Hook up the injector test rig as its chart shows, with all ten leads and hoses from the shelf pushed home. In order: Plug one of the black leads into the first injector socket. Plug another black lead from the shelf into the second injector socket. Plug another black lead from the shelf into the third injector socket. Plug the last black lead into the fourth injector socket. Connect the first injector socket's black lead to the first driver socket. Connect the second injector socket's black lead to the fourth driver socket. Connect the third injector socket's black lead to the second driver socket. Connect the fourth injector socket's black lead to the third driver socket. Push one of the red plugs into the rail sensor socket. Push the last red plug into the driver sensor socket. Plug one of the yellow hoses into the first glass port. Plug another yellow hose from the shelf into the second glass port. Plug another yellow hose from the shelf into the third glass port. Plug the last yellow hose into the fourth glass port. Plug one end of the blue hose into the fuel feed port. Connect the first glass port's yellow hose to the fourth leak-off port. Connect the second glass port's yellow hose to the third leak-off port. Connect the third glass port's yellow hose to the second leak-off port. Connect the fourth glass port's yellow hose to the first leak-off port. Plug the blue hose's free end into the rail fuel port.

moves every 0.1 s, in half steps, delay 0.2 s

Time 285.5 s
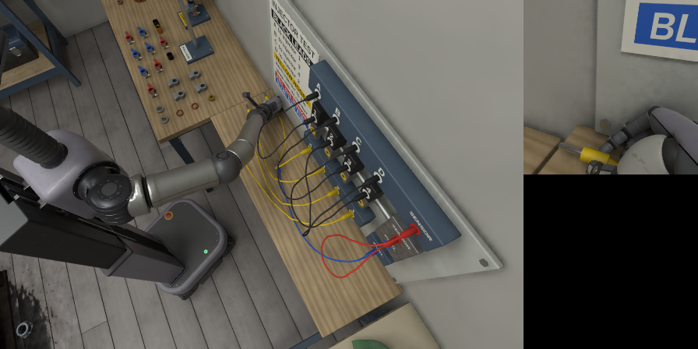C566 R487751437473572564592500539003t515528604i514550604m506537559r492534552e459686336

Rt498507499i500496499m500500501
Rt499512497i501491497m500500499r500500499
Rt499514496i501489496m500500497r500500498
R494506499i502487496
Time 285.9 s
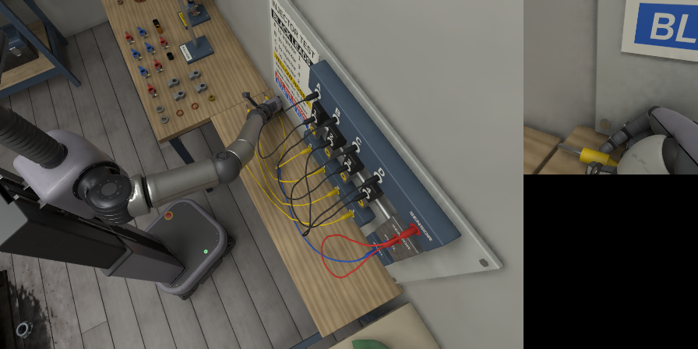C566 R486751437473572564592500539004t515527604i514550604m505537558r492535552e459686336

R490496497i502488496m500500498r500500498e505502486
R483480491499500498500t499513495m500500498r500500498
R473454478501502492500
R468424464505506484500t500509497i501490497m500501498r500501498
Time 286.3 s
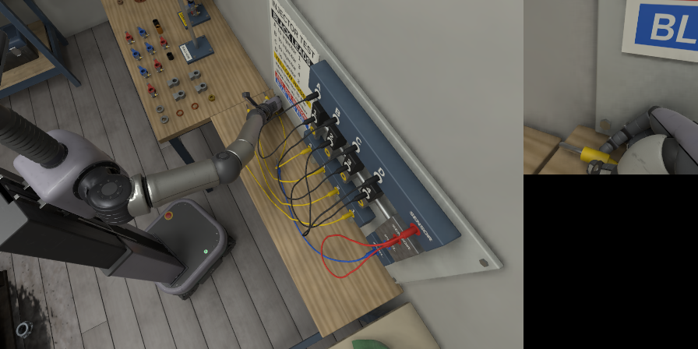C566 R486751437473572564592500539002t515529604i514550605m505537555r492535550e459686335

R461402449508512471500t500504499i501494499
R458388439511516464500t500505499i501494498
R458384431513518460500t500507498i501492497
R458388429513520458500t501509497i501490496e512486426
